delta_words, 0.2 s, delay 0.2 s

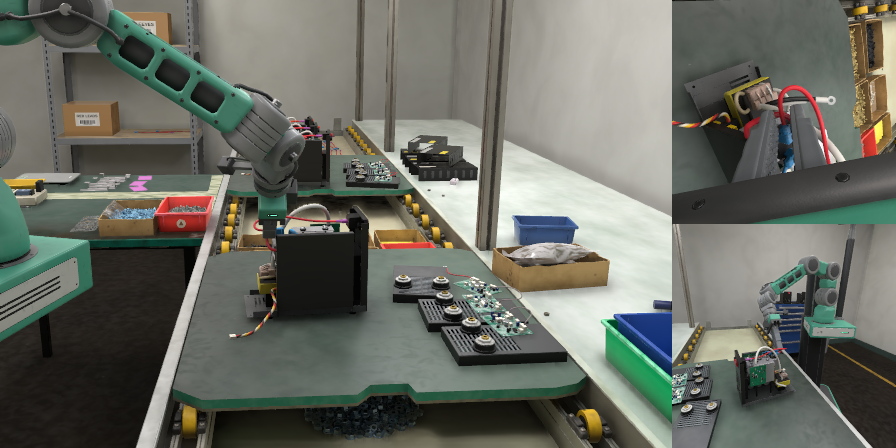R -124 358 1304, -11 73 68, -8 -68 72, 15. Camera 646, 0 26 97, 100 -1 0

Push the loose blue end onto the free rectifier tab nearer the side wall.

R right 1 up 12 near 7 tipnear 5 tipright 1
